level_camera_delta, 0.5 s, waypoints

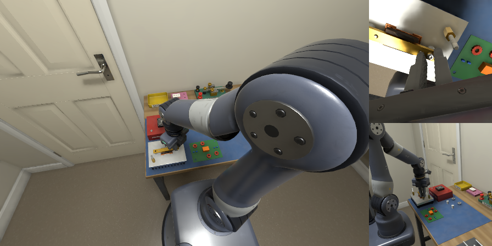R -34 551 294, 1 100 0, 65 -1 76, 13. Base. Camera 624, 0 80 60, 100 0 0

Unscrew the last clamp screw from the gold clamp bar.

R500500500500477500487 B500500500
